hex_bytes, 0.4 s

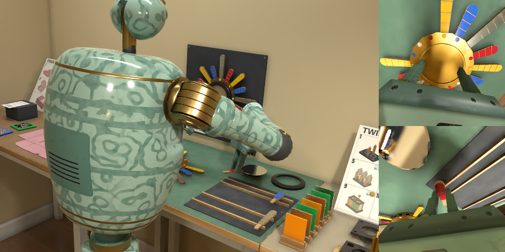R 200 614 1386, -24 97 -10, 37 0 -93, 19. L -51 639 1509, 0 100 1, -57 1 -82, 80. Base. Camera 667, 1 31 95, 100 -5 0

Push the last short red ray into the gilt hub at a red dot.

62F3F78858BC7F8AA1FEF800800800800800800343800800800
